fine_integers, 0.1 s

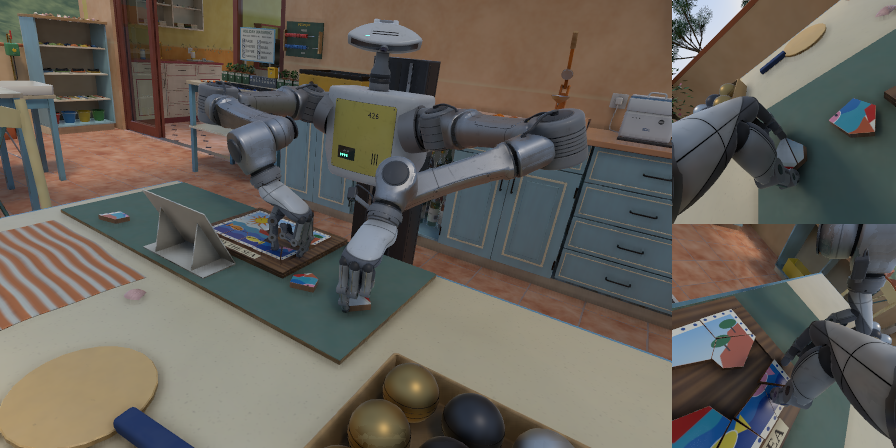R 613 146 43, 5 -8 -100, -30 95 -9, 25, tips 14 21 134, 16 77 136, 7 47 77, -11 43 70. L 661 347 26, 2 0 -100, -99 -14 -2, 34, tips 12 -13 134, 16 -80 135, 7 -47 80, -11 -43 71. Base. Camera 1250 690 444, -77 -52 -37, -58 81 8
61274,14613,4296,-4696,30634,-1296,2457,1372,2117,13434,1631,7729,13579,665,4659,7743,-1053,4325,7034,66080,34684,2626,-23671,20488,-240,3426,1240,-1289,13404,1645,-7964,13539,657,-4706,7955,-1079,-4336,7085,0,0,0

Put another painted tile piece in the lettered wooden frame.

61322,14631,4487,-4692,30632,-1306,2234,1370,2406,13434,1631,7729,13479,664,4659,8043,-1053,4325,7134,66112,34694,2993,-23670,20486,-243,1864,1239,-1982,13400,1746,-7189,13453,656,-4702,7610,-1079,-4333,6839,2,0,-1
